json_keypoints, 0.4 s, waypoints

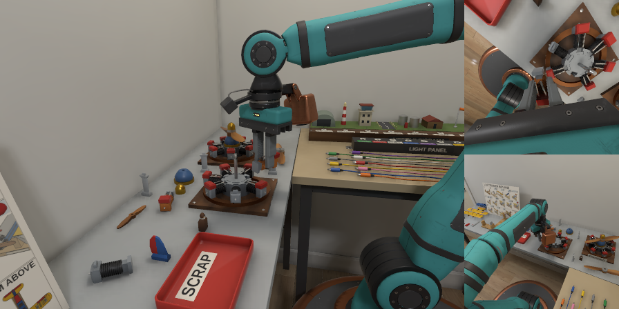R 223 265 119, 1 -1 -100, 94 33 1, 21. Camera -307 548 341, 88 -34 -32, -37 -93 -3
{"arm": {"points": [222.2, 265.5, 239.3, 203.8, 257.9, 119.1, 242.7, 271.5, 119.4]}}

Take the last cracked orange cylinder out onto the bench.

{"arm": {"points": [164.5, 331.1, 181.9, 158.2, 322.7, 61.9, 171.0, 338.5, 61.9]}}
